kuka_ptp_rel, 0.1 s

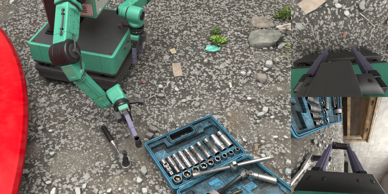R joints 28 66 -95 81 -29 -81 -108, 421 -515 137, 62 -77 -15, -3 -21 98, 50. L joints 45 23 -92 125 45 -97 99, 269 -23 137, 0 0 -100, 0 -100 0, 80. Torso joints 99. Camera 715 -1266 1132, -23 68 -70, 96 29 -2

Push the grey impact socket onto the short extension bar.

R: PTP_REL {A1 -1.36, A2 2.82, A3 -1.52, A4 0.19, A5 -3.99, A6 0.24, A7 1.68}
R: GRIP(39.5)
